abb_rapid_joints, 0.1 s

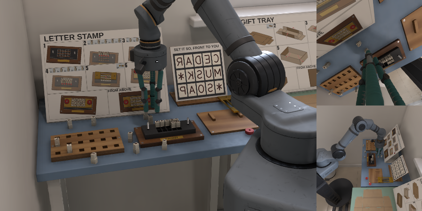R joints 41 -16 40 91 -15 58 -1, 550 -276 70, 0 0 -100, -64 -77 0, 26. Torso joints 696. Base. Camera -56 813 658, 43 -80 -43, -89 -46 -2
MoveAbsJ [41.2,-16.3,40.0,90.7,-15.5,57.9,-0.9], vmax, fine, tool0;
g_MoveTo 25.7;
Set_torso [696.1];
Set_base [0.0,0.0,0.0];

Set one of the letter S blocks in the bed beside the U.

MoveAbsJ [40.9,-15.9,42.0,89.9,-14.8,55.5,1.0], vmax, fine, tool0;
